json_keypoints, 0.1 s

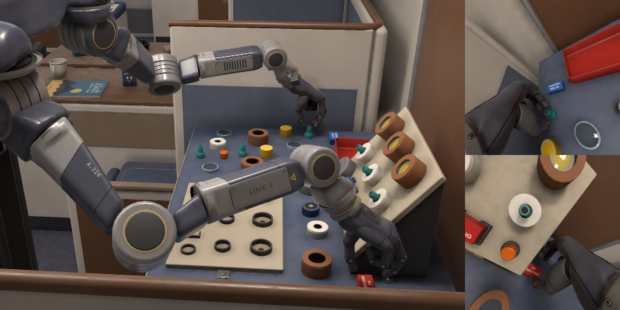R 679 -156 56, 0 0 -100, 100 -6 0, 42, tips 15 18 124, 24 75 125, 6 75 125, -10 40 66, -22 39 60. L 603 506 45, 0 0 -100, -94 -34 0, 20, tips 15 -29 124, 24 -64 125, 6 -64 125, -10 -40 66, -21 -39 59. Base. Camera 489 -989 699, -6 89 -46, 100 7 0
{"right": {"points": [679.0, -155.9, 175.9, 648.3, -154.4, 55.8, 710.2, -158.2, 56.0], "thumb": [14.7, 18.3, 124.3], "index": [23.6, 75.3, 125.3], "middle": [6.0, 75.3, 125.3], "ring": [-9.9, 40.1, 65.8], "little": [-21.6, 39.4, 60.0]}, "left": {"points": [603.6, 505.9, 164.9, 584.7, 499.7, 44.9, 621.9, 513.1, 44.9], "thumb": [15.3, -29.2, 124.2], "index": [23.7, -63.7, 125.4], "middle": [5.8, -63.8, 125.2], "ring": [-9.7, -40.2, 65.7], "little": [-21.3, -38.8, 59.5]}, "base": [0.0, 0.0, 0.000]}

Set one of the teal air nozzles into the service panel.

{"right": {"points": [678.9, -156.0, 175.9, 648.2, -154.4, 55.8, 710.2, -158.3, 55.9], "thumb": [14.7, 18.7, 124.6], "index": [23.3, 75.3, 125.9], "middle": [5.9, 75.5, 125.3], "ring": [-9.9, 40.1, 65.6], "little": [-21.4, 39.4, 60.1]}, "left": {"points": [603.7, 506.2, 156.9, 589.9, 501.9, 36.9, 617.3, 511.8, 36.9], "thumb": [15.3, -34.2, 124.2], "index": [23.7, -58.6, 125.5], "middle": [5.8, -58.7, 125.3], "ring": [-9.7, -40.3, 65.5], "little": [-21.1, -38.8, 59.6]}, "base": [0.0, 0.1, 0.000]}
